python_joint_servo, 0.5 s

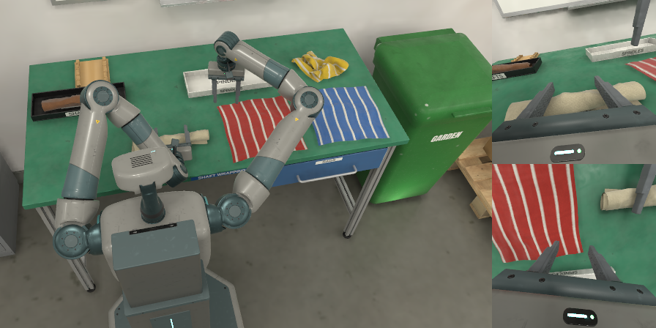R joints 124 50 -100 97 -67 103 -117, 568 -327 951, 0 0 -100, 26 97 0, 72. L joints 125 -14 -110 134 -128 109 147, 500 -101 895, 97 -6 -25, -6 -100 0, 99. Torso joints 444. Base. Camera -653 -50 2195, 58 -18 -80, -23 -97 5
right.servo_j([2.165, 0.866, -1.750, 1.690, -1.164, 1.799, -2.049])
right.gripper.move(0.072)
left.servo_j([2.186, -0.239, -1.919, 2.343, -2.237, 1.906, 2.560])
left.gripper.move(0.099)
torso.move(0.444)
base.move(0.000, 0.000, 0.000)

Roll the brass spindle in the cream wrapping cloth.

left.servo_j([2.188, -0.267, -1.876, 2.376, -2.187, 1.960, 2.594])
